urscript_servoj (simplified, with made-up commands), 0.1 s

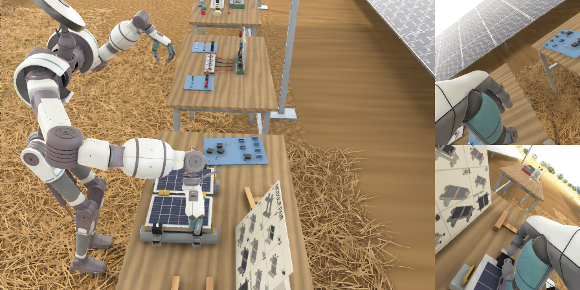R joints 109 66 -104 83 56 -87 111, 724 -655 115, 0 0 -100, 3 -100 0, 7, tips 24 38 133, 26 77 136, 9 54 84. L joints 4 56 49 133 69 -97 14, 445 524 290, 0 0 -100, -100 0 0, 40, tips 21 -28 153, 33 -89 155, 9 -88 155. Torso joints 502. Base. Camera 807 -1739 1232, -1 83 -56, 100 3 2
right: servoj([1.9005, 1.1433, -1.8113, 1.4493, 0.9728, -1.5272, 1.9385])
right: rq_move(241)
right: set_thumb([0.024, 0.038, 0.133])
right: set_index([0.026, 0.077, 0.136])
right: set_middle([0.009, 0.054, 0.084])
left: servoj([0.0661, 0.9770, 0.8570, 2.3160, 1.2109, -1.6856, 0.2512])
left: rq_move(169)
left: set_thumb([0.021, -0.028, 0.153])
left: set_index([0.033, -0.089, 0.155])
left: set_middle([0.009, -0.088, 0.155])
set_torso([0.502])
set_base([0.000, 0.000, 0.0000])

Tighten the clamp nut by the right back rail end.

right: servoj([1.9232, 1.2671, -1.8338, 1.5620, 0.9064, -1.2118, 1.5401])
right: rq_move(242)
right: set_thumb([0.024, 0.039, 0.133])
right: set_index([0.026, 0.078, 0.136])
right: set_middle([0.009, 0.054, 0.092])
left: servoj([0.0680, 0.9801, 0.8579, 2.3161, 1.2118, -1.6866, 0.2528])
left: rq_move(170)
